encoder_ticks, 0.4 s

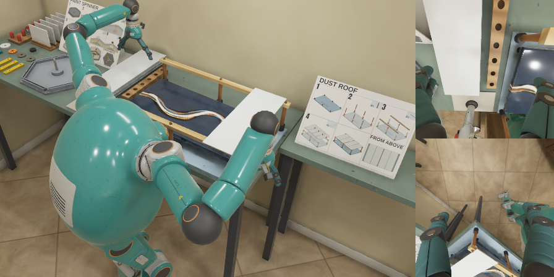R joints 108 134 -66 127 -57 107 45, 216 -442 1136, 0 0 -100, -93 37 0, 126, tips 0 -75 146, 12 74 147, -12 74 147. L joints 77 101 -59 75 -77 95 -74, 422 590 1041, -1 -1 -100, 34 -94 1, 126, tips 0 92 134, 12 -91 135, -12 -91 135. Torso joints 459. Base. Camera -407 -956 2000, 49 58 -65, 78 -62 3
3273,3575,1301,3495,1401,3269,2558,126,0,-75,146,12,74,147,-12,74,147,2927,3199,1375,2904,1176,3134,1202,126,0,92,134,12,-91,135,-12,-91,135,459,0,0,2048

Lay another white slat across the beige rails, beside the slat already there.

3273,3576,1301,3494,1401,3270,2558,126,0,-75,146,12,74,146,-12,73,146,2897,3133,1288,2700,1183,3048,1024,126,0,92,135,12,-91,135,-12,-91,135,459,0,0,2048
